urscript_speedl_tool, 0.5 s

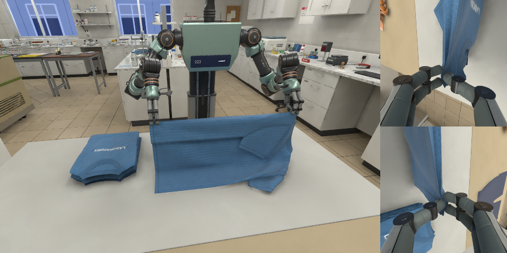R -151 352 684, 8 85 -52, 12 -53 -84, 0, tips 0 -6 142, 12 8 145, -12 8 145. L 465 352 771, 7 85 -52, -12 52 84, 0, tips 0 8 143, 12 -9 145, -12 -9 145. Base. Camera 1412, -1 48 88, 100 1 0

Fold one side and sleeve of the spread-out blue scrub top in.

speedl(in_tool([-0.001, -0.007, -0.010, -0.01, 0.00, 0.00]), a=5) # right
rq_move(255) # right
set_thumb([0.000, 0.000, 0.000]) # right
set_index([0.000, 0.000, 0.000]) # right
set_middle([0.000, 0.000, 0.000]) # right
speedl(in_tool([0.000, 0.007, -0.010, 0.01, 0.00, 0.00]), a=5) # left
rq_move(255) # left
set_thumb([0.000, 0.000, 0.000]) # left
set_index([0.000, 0.000, 0.000]) # left
set_middle([0.000, 0.000, 0.000]) # left
set_base([-0.200, 0.000, 0.000])
